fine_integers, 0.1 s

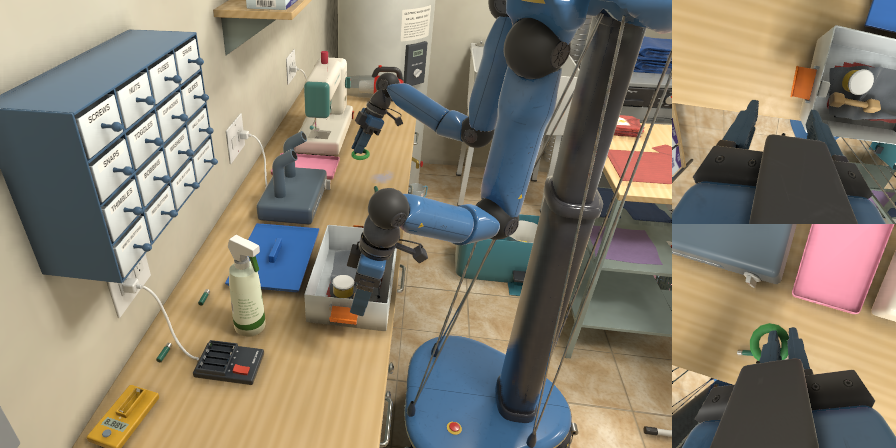R 475 -336 120, 38 19 -91, 45 -89 0, 15. L 366 423 152, 21 -1 -98, -1 -100 1, 70. Base. Camera 273 1251 884, 14 -82 -55, -99 -17 0
47471,-33600,12034,-28967,-6836,-6451,1520,36556,42284,15151,31156,-187,3250,6975,0,0,0

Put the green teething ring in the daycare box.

46856,-33408,12096,-28688,-7494,-6294,42,36590,42281,15139,31159,-187,3246,6975,3,-6,0
